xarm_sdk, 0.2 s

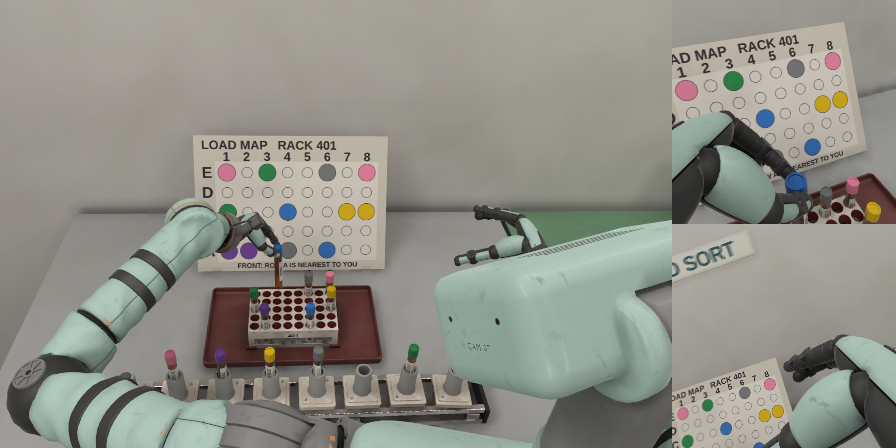R 412 46 392, 30 88 -37, 95 -26 16, 81, tips 13 -10 103, 18 89 104, 3 90 105. L 514 355 221, 17 -61 -78, -96 -28 0, 5, tips 13 -26 104, 13 -50 106, 5 -38 53. Camera -219 154 883, 78 10 -62, 17 -98 5
right.set_servo_cartesian([412.1, 45.7, 391.6, 156.6, -66.5, 96.5])
right.set_gripper_position(850)
right.move_thumb(12.6, -10.3, 103.3)
right.move_index(17.8, 89.0, 104.3)
right.move_middle(3.4, 89.6, 105.3)
left.set_servo_cartesian([514.4, 355.1, 221.0, 179.7, -39.1, -73.8])
left.set_gripper_position(55)
left.move_thumb(12.6, -26.1, 104.3)
left.move_index(13.1, -49.8, 105.6)
left.move_middle(5.5, -38.0, 53.5)

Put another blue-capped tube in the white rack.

right.set_servo_cartesian([411.8, 45.8, 391.7, 156.6, -66.5, 96.6])
left.set_servo_cartesian([526.4, 344.0, 194.6, 179.9, -39.4, -72.8])
left.set_gripper_position(0)
left.move_thumb(13.6, -33.7, 101.9)
left.move_index(13.9, -42.0, 103.0)
left.move_middle(5.5, -38.0, 53.4)
